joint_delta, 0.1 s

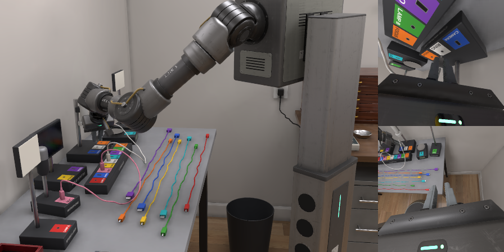R joints 62 60 -43 120 -70 -4 -89, 539 -269 347, 45 54 -71, 77 -64 0, 20. L joints 32 35 -18 73 -58 -36 51, 651 374 79, 53 -20 -82, 36 93 0, 12. Torso joints 864. Base. Camera -720 1202 625, 68 -66 -31, -70 -71 -2

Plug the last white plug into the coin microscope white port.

R500500500499500500499500 L498499499500506501495488 B500500500
